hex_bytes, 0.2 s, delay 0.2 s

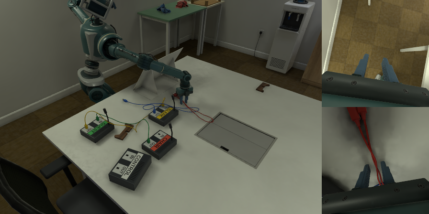R 161 967 1363, 0 100 1, 92 0 40, 28. L -438 551 2295, 28 91 30, 74 0 -67, 35. Base. Camera 983, 0 60 80, 100 0 0

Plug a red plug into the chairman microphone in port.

80E7FE6B380D7C5739BE8800800800800800800AEE800800800
